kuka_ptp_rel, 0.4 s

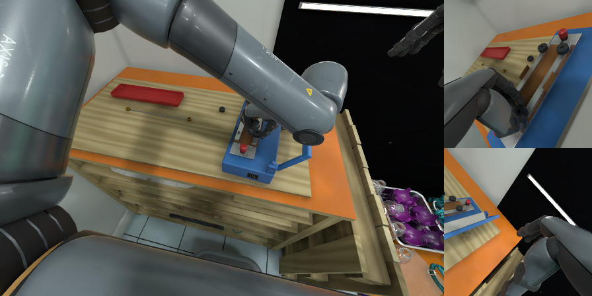R joints 47 92 -10 118 96 -84 28, 522 -303 321, 0 0 -100, 97 26 0, 96, tips 17 -13 122, 29 106 123, 6 107 125, -18 107 121. L joints 122 32 -101 114 99 -92 155, 473 -22 118, 0 0 -100, -54 -84 0, 16, tips 17 -29 123, 25 -61 125, 6 -62 124, -14 -42 56. Torso joints 595. Base. Camera 123 15 481, 59 12 -80, 19 -98 0

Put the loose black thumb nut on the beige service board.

R: PTP_REL {A1 0.24, A2 -0.06, A3 -0.09, A4 0.16, A5 -0.05, A6 -0.14, A7 0.21}
L: PTP_REL {A1 1.41, A2 4.92, A3 0.88, A4 3.25, A5 -2.30, A6 0.47, A7 -6.31}
L: GRIP(1.1)
